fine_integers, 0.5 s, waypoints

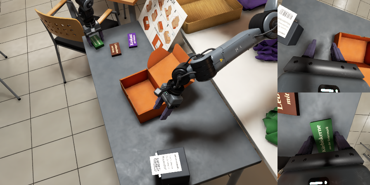R 296 -691 15, 4 7 -100, 86 -51 0, 72. L 669 -60 146, 40 -30 -87, -60 -80 0, 50. Base. Camera 1182 242 1052, -49 -38 -79, -48 87 -11
29639,-69094,1489,-26859,-15384,-1060,7158,66944,-5995,14556,27395,-9115,7319,4963,0,0,0

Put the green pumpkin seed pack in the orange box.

29678,-69079,1490,-26861,-15387,-1064,6258,66946,-5993,14559,27395,-9115,7319,4963,-1,-7,3
